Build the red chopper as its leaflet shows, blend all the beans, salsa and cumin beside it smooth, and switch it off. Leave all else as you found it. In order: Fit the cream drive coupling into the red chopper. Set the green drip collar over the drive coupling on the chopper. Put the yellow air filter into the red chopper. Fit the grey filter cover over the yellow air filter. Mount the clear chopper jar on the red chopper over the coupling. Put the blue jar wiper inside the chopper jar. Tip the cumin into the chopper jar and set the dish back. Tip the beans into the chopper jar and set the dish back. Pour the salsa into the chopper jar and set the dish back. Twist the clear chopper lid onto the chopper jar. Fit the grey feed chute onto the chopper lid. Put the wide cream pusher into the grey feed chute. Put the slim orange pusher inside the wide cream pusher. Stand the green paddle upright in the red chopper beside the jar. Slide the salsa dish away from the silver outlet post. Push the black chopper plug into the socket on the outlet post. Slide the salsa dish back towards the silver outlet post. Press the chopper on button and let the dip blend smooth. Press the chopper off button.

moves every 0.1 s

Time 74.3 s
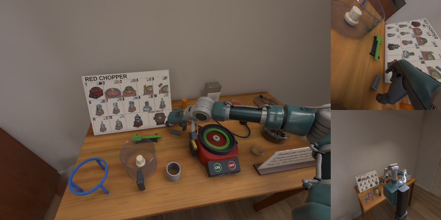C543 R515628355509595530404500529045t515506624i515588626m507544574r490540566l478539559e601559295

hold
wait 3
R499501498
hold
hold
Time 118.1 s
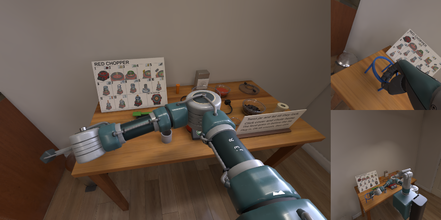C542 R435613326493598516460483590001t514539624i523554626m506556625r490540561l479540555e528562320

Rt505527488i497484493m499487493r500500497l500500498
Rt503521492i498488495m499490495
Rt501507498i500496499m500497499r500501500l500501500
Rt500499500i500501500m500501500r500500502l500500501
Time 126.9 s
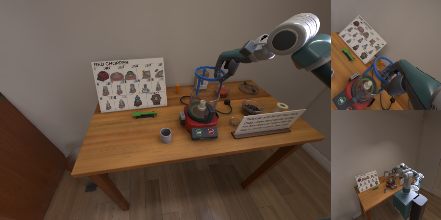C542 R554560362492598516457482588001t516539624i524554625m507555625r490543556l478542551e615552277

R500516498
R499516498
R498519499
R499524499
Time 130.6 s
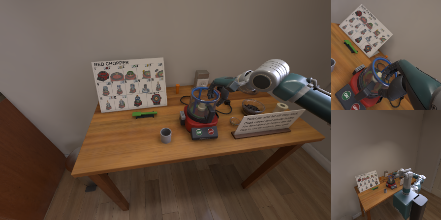C542 R555584362492598516458482589033t515516626i524564626m506564625r490539564l478539559e619557270

Rt500511499r500501501
Rt501514499r500501501
R498498498
Rt500505499
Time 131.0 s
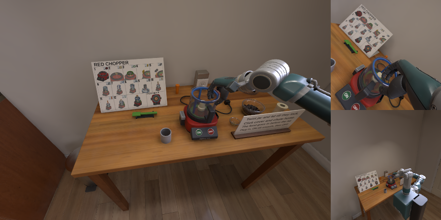C542 R555584362492598517458481589022t515527625i524564626m506564625r490540566l478539559e618557270

hold
hold
R498488499e500495501
R498478499
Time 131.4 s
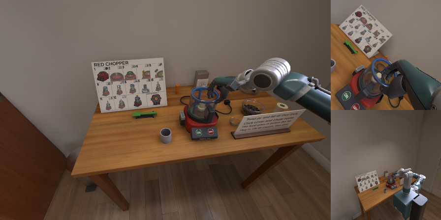C542 R554581362492598517458481589020t515530624i524564626m506564625r490540566l478539559e618557270

R498473499
R499478498
R500486498
hold
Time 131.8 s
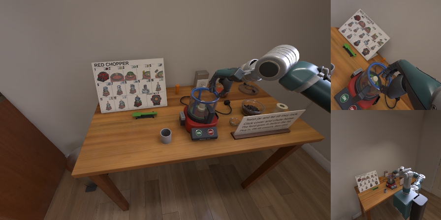C542 R554576362492598517459481589020t515530624i524564626m506564625r490540566l478539559e617557271

R499499499
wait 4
R499501499
hold
hold
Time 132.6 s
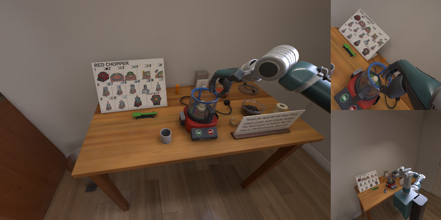C542 R554576362492598517459481589020t515530624i524564626m506564625r490540566l478539559e617557271

hold
R499499499
B501498500
B501494500
B502488500
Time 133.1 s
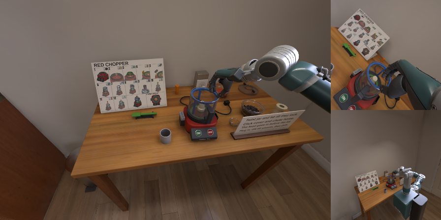C542 R555576362492598517459481589020t515530624i524564626m506564625r490540566l478539559e617557271

B503483500
B504478500
B504474501
B505469501
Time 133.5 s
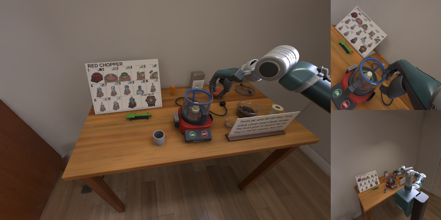C542 R558574363492598517459481589020t515530624i524564626m506564625r490540566l478539559e619555271

B506466501
B506462500
B507459501
B507455501
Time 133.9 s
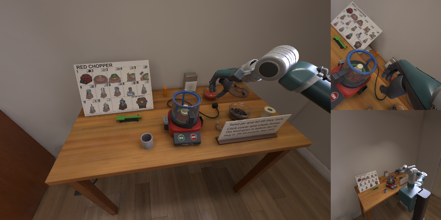C542 R555582363492598517459481589020t515530624i524564626m506564625r490540566l478539559e615563271

B508453501
B508450501
B509449501
B509447501
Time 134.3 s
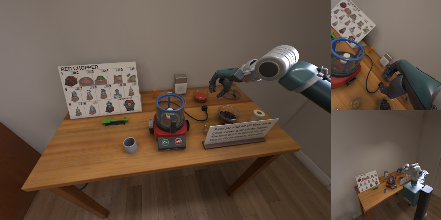C543 R556578362492598517461481590020t515530624i524564626m506564625r490540566l478539559e614559269

B509446501
B509445501
B509445501
B509446500
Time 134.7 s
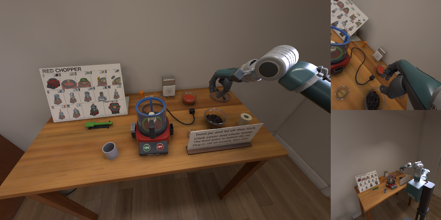C542 R554574363492598517458481589020t515530624i524564626m506564625r490540566l478539559e615555272

B508447501
B508448501
B508449501
B508451501
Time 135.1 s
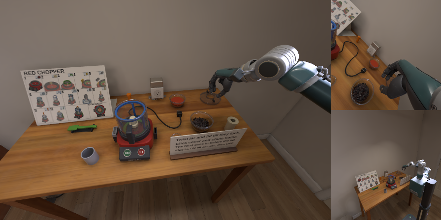C542 R553579362492598517458481589020t515530624i524564626m506564625r490540566l478539559e613560270

B508454501
B508457501
B507461500
B506464501
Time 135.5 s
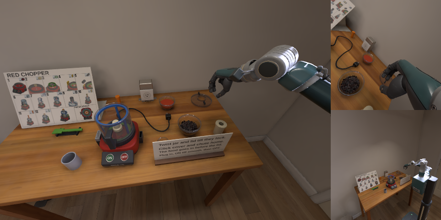C541 R554574363492598517457481588020t515530624i524564626m506564625r490540566l478539559e618555274

B505468501
B504472501
B504476500
B503481500
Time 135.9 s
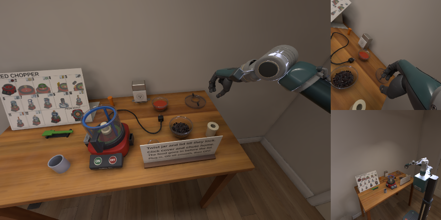C542 R556577366492598517458481589020t515530624i524564626m506564625r490540566l478539559e618558276

B503485500
B501491500
B501495500
hold
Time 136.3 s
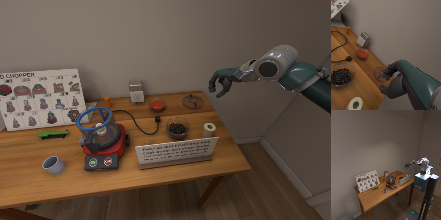C542 R556575363492598517458481589020t515530624i524564626m506564625r490540566l478539559e619556273

hold
hold
hold
R493503496500498500500t500498500i500501500m500501500
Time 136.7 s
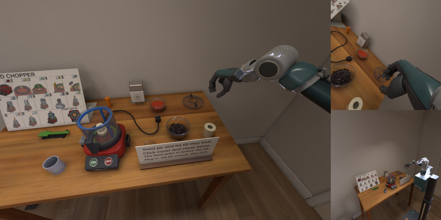C543 R554578361492598517459481589020t515530624i524564626m506564625r490540566l478539559e617559270

R485508493499496499500t500493500i500507500m500507500
R471516489499492498500t500487500i500512500m500512500
R460523485498489497500t500484500i500516500m500516500
R453528482498486497500t500482500i500517500m500518500
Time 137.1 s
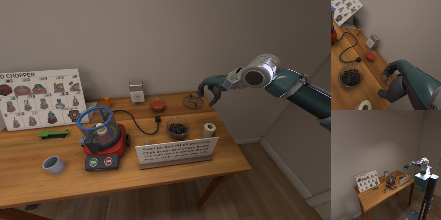C541 R545584361493599514450484585042t515518625i524576626m506576626r490540566l478539559e616560277

R451529481498485497500t500483500i500517500m500517500
R451529481497485498500
R450528481497486498500
R450529481498486497500e482510525
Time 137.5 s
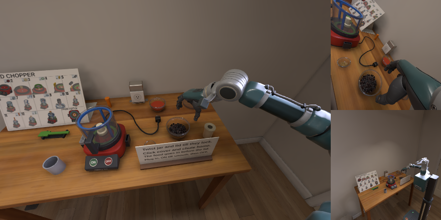C543 R523597349494599509431490572076t515501625i524592626m506592626r490540566l478539559e610565282

R450529480498485497500e481510525
R450529480498485497500e478512526
R450529481497485498500e474515527
R450529481497486498500e471515527
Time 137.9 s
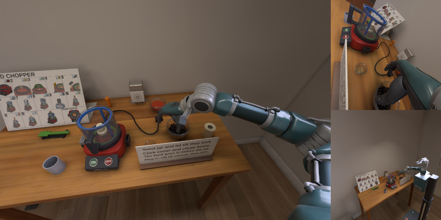C543 R505608343496600505419494558076t515501625i524593626m506592626r490540566l478539559e600569293

R452528481498486498500
R456526482498487497500
R461523485498489498500
R472516489499492499500
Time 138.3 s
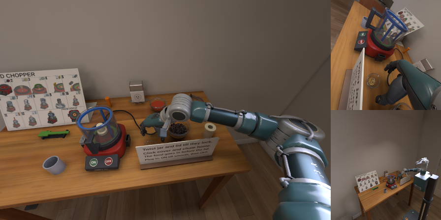C543 R486619336499600500409499541076t515501625i524593626m506592626r490540566l478539559e588575303

R482510493500495499500
R492504496
R497501498500499500500
hold
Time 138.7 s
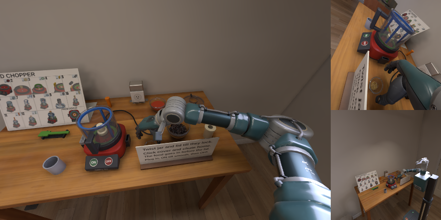C543 R483621335500600500408500538076t515501625i524593626m506592626r490540566l478539559e584577305

hold
hold
R499506498
R499513497
R500520496
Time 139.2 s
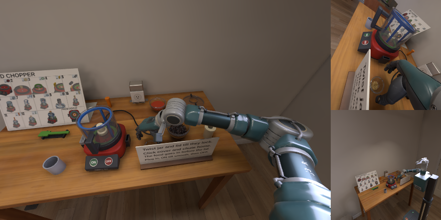C543 R483624334500600500408500538076t515501625i524593626m506592626r490540566l478539559e584578304

R500522497
R500522497
R499519498
R499513499
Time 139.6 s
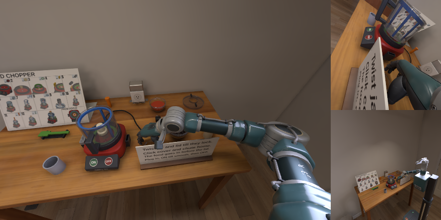C543 R484631334500600500408500538076t515501625i524593626m506592626r490540566l478539559e584582303

R499508499
hold
hold
hold
Rt500502500i500499500m500497500
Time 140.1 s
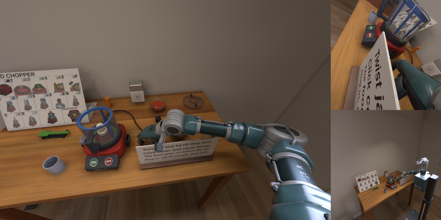C543 R484634334500600500408500538076t515501625i524593626m506592626r490540566l478539559e584584303

Rt500504500i500497500m500495500
Rt500504500
Rt500504500i500497500m500495500
Rt500504500i500497500m500495500
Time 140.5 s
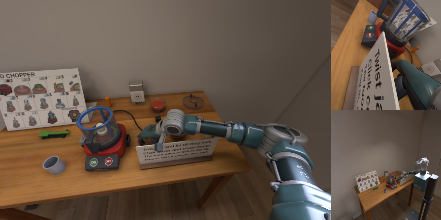C543 R484634334500600500408500538067t515506625i524589626m506586626r490540566l478539559e584583303

Rt500504500i500497500m500495500
Rt500504500i500496500m500495500
Rt500504500m500495500
Rt500504500i500496500m500495500
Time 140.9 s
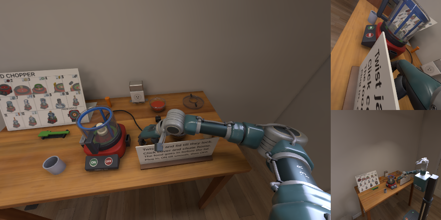C543 R484634334500600500408500538057t515510625i524585626m506580626r490540566l478539559e584583303

Rt500504500i500496500m500495500
Rt500504500i500496500m500495500
Rt500504500i500495500m500494500
Rt500504500i500495500m500494500
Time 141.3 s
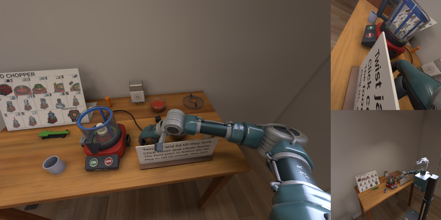C543 R484634334500600500408500538048t515514625i524580626m506575626r490540566l478539559e584583303

Rt500499500i500495500m500499500
Ri500494500
Ri500494500
Ri500494500
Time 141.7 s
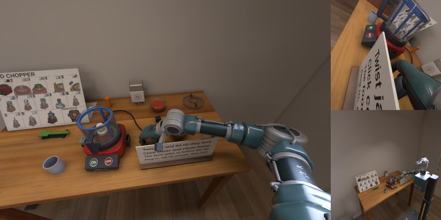C543 R484634334500600500408500538046t515512625i524573626m506574626r490540566l478539559e584583303

hold
Rt501510499i499496499m500495499r500500499
Rt501519497i499493498m500491497r500500497l501500498
Rt502525495i499490497m500489496
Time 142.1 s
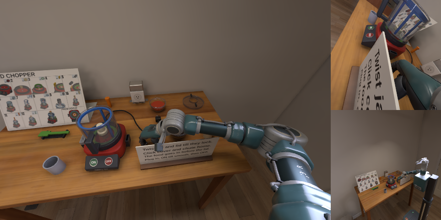C543 R484634334500600500408500538042t515515624i524572626m506572625r490540564l479539558e584583303

Rt501522496i499489497r500500497l501501497
Rt501522496i498487497m500488497r500500497
Rl501500498
Rr500500497l500500498
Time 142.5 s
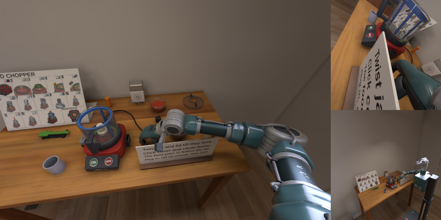C543 R484634334500600500408500538041t515516624i524571625m507572625r491540561l479540556e584583303

Rt502519497i499489498m499490497l500500498
R499497499t502515498i499491498m499492497r499500497l500500498
R499492499l500501498
R499483499m500492498r500501498l500501498
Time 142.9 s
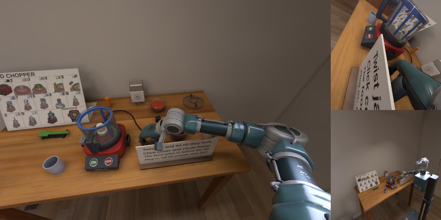C543 R484632334500600500408500538041t515515624i524571625m506572625r490540558l479540553e584583303

R500473499t501516498l500501498e502484504
R499465499
R497460499r499501499l500501499
R494458500
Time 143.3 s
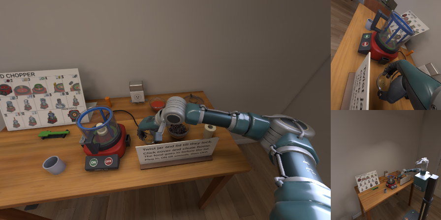C543 R483618334500600500408500538041t515515624i524571625m506572625r490541557l478541551e585577305

R491456502
R489455502t500516498r500502499
R489454503
R489455503500499499500
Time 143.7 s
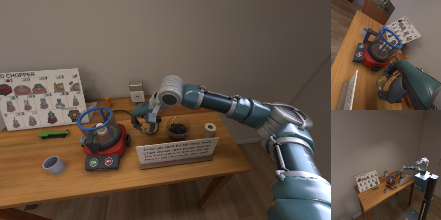C543 R479600335500600500408500538041t515515624i524571625m506572625r490543556l478542551e580569309

R489456503e486475510
R487458503
R485462503
R482466505500499500500
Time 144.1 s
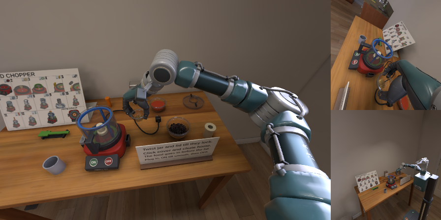C543 R474584337500600500407500537041t515515624i524571625m506572625r490543556l478542551e574559313

R478470507
R473476509500499500500
R467482510500498500500
R462489512500498500500
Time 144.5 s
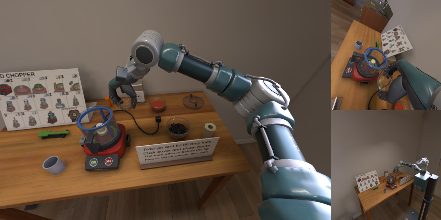C543 R465576341500600500407500536041t515515624i524571625m506572625r490543556l478542551e562554317

R460495513501498500500
R459501514501498500500t502519497i499490498m500491497
R458504515501498500500t502521497i498489498m500490497e459496504
R459507514500498500500t502523496i498488498m500489497
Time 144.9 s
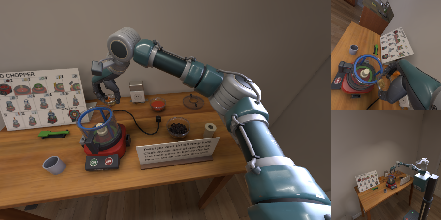C543 R447575348501600500405501532041t515515624i524571626m506572625r490543556l478542551e546552320

R462509512501498501500i498488497
R471511509m500489496
R481508506
R490504502500500500500t502519497i499490498m500491497
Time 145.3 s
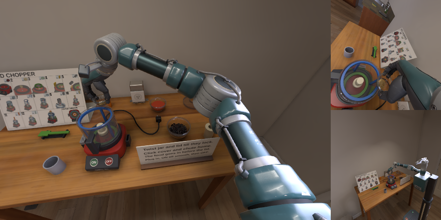C543 R437579352500600500405500531040t515515624i524571625m506571625r490543556l478542551e534553320

R496501500t502516498i499492498m500493498
hold
Rm500492498
hold
hold
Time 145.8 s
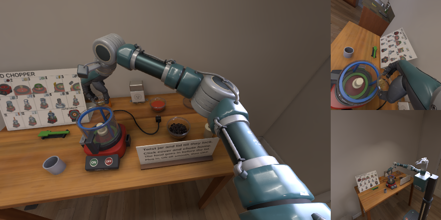C543 R436579352500600500405500531041t515515624i524571625m506572625r490543556l478542551e533553320

hold
R501499498504500500500
R504498496508500499500
R508497495515500498500
R509497493520500497500
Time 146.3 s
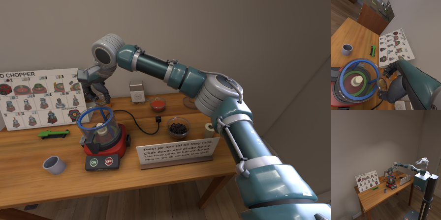C543 R438579352501599510405498531041t515515624i524571625m506572625r490543556l478542551e536552320

R508497493524500496500
R504499492525500496500t501518497i499490498m500491497
R501500492526500496500t501520497i498489498m500490497e505490499
R499502492526500496500t501523496i498488497m499489496e502491499
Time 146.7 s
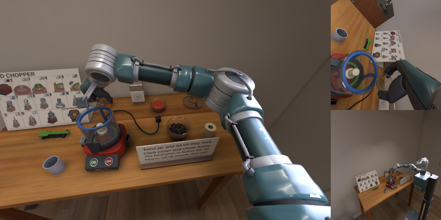C543 R440578351506592539405494530041t515515624i524571625m506572625r490543556l478542551e541548320

R498503492526500497500e499492499
R498504491525499497500e497498500
R498504491525499497500e493501500
R498504491526500496500e490501500
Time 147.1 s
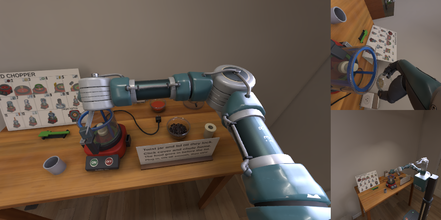C543 R440579349510569572404488525040t515516624i524571625m505571625r490543556l478542551e540547319

R498504492524500497500
R498503492522500498500
R499503494518500498500
R499502494516500498500t501515498i499491498m501493498
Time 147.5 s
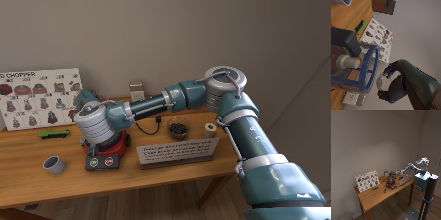C543 R440579348512543589404484521040t515516624i524571625m505571625r490543556l478542551e536548320

R499501494515500498500
R499502494516500498500e489501499
R499502495516501498500t501516498
R498501495515501498500
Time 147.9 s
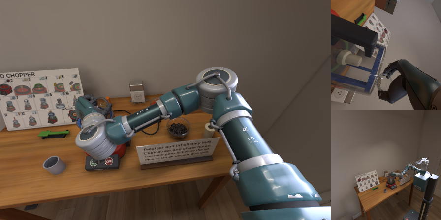C543 R440579346513525596403483518041t515515624i524571625m506572625r490543556l478542551e532548319

R498502495515500498500
R499502494515500498500
R500502494515500498500
R499501494515500498500t501517497m500492497e488499498
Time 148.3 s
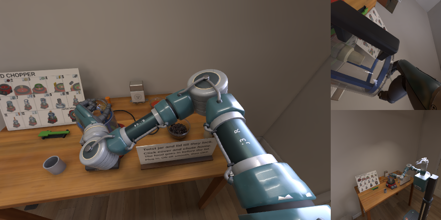C543 R440579344514502599403482514041t515515624i524571625m506572625r490543556l478542551e527550319

R499500494515500498500t501516498m500492498e488499498
R499497494515500498500t501517497e492507499
R499496493515500498500t501516498e498517501
R499494494515500498500e500519501
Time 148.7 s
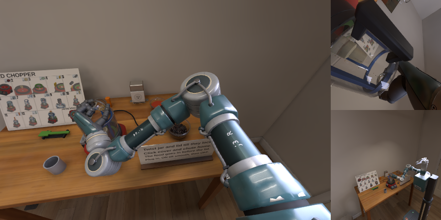C543 R439578342514481597402483510041t515515624i524571625m507572625r490543556l478542551e524552319

R499493494514501499500e500515501
R499493495512501499500e501515501
R499495496509500499500
R500496497506500499500
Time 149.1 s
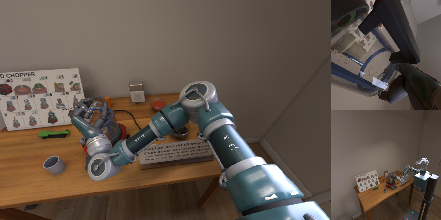C543 R439575340514465593402483508041t515515624i524571625m507572625r490543556l478542551e524558319

hold
hold
hold
hold
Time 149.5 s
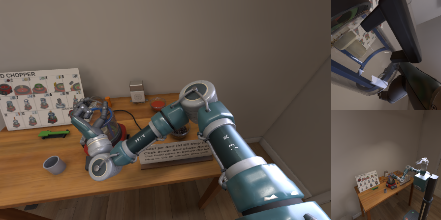C543 R439574340514463592402483508041t515515624i524571625m507572625r490543556l478542551e524557319

hold
hold
hold
R500501500496500500500e509518501
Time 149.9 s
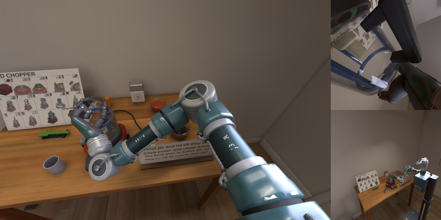C543 R439574340514463592402483508041t515515624i524571625m507572625r490543556l478542551e524557319

R500502502491500501500e516526502
R501504506483500502500
R501504508478499503500
R501503508473499504500
